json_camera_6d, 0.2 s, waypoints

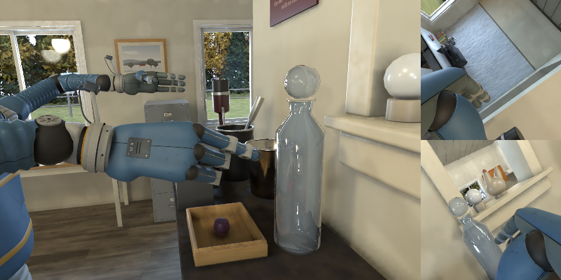R 10 33 591, 60 23 77, 79 -4 -61, 110, tips 27 -18 196, 27 167 197, 10 70 120, -19 65 107. L -194 -274 1248, 82 18 -54, -57 20 -80, 154, tips 26 17 196, 37 -167 199, 7 -168 200, -22 -169 194. Camera 389, -4 -98 -22
{"right": {"position": [0.010, 0.033, 0.591], "rotation": [0.106, -0.972, 0.209, 0.793, -0.045, -0.608], "gripper": 0.110, "thumb": [0.027, -0.018, 0.196], "index": [0.027, 0.167, 0.197], "middle": [0.010, 0.070, 0.120], "ring": [-0.019, 0.065, 0.107]}, "left": {"position": [-0.194, -0.274, 1.248], "rotation": [0.036, -0.962, -0.272, -0.571, 0.204, -0.795], "gripper": 0.154, "thumb": [0.026, 0.017, 0.196], "index": [0.037, -0.167, 0.199], "middle": [0.007, -0.168, 0.200], "ring": [-0.022, -0.169, 0.194]}}

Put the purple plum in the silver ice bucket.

{"right": {"position": [0.012, 0.070, 0.609], "rotation": [0.265, -0.921, 0.286, 0.750, 0.011, -0.661], "gripper": 0.110, "thumb": [0.026, -0.017, 0.196], "index": [0.027, 0.167, 0.197], "middle": [0.011, 0.070, 0.120], "ring": [-0.018, 0.065, 0.107]}, "left": {"position": [-0.194, -0.274, 1.249], "rotation": [0.033, -0.962, -0.271, -0.572, 0.204, -0.794], "gripper": 0.154, "thumb": [0.026, 0.017, 0.196], "index": [0.037, -0.167, 0.199], "middle": [0.007, -0.168, 0.200], "ring": [-0.022, -0.169, 0.194]}}
